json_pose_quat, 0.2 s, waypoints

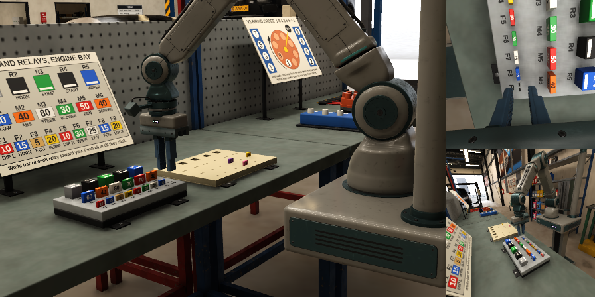R 526 146 933, -1 0 -100, 100 -2 -1, 20. Base. Camera -342 1062 1247, 59 -78 -22, -80 -60 -4
{"arm": {"position": [0.526, 0.146, 0.933], "rotation": [0.002, -0.713, -0.701, 0.003], "gripper": 0.020}, "base": [0.000, 0.000, 0.000]}

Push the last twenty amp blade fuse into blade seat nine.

{"arm": {"position": [0.528, 0.094, 0.941], "rotation": [0.002, -0.714, -0.700, 0.003]}}
